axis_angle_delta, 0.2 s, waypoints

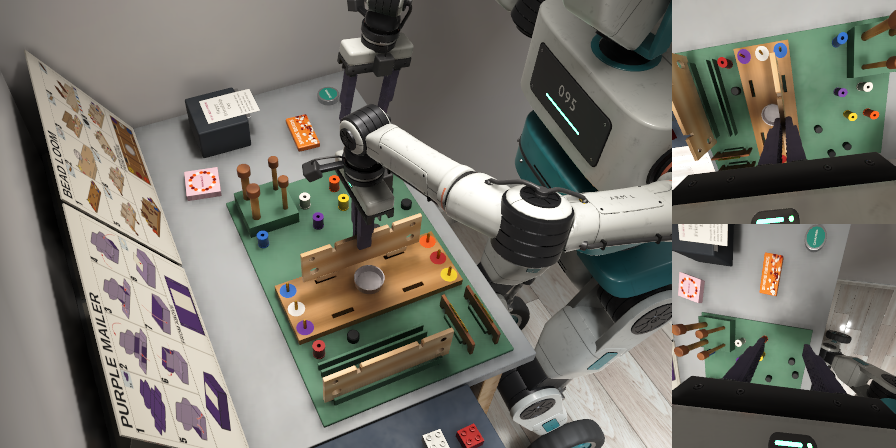R 363 -303 154, 15 2 -99, -99 -6 -15, 70. L 464 -33 125, -1 1 -100, 7 -100 -1, 7. Base. Camera 758 681 1114, -20 -60 -78, -95 32 0

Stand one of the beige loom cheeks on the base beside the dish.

right position: 0.0 0.1 0.0; rotation: -0.68 0.57 0.45 0.5
left position: -0.2 -1.0 -1.5; rotation: -0.58 -0.81 0.00 0.6; gripper: 0.0
base: 0.0 0.0 0.0
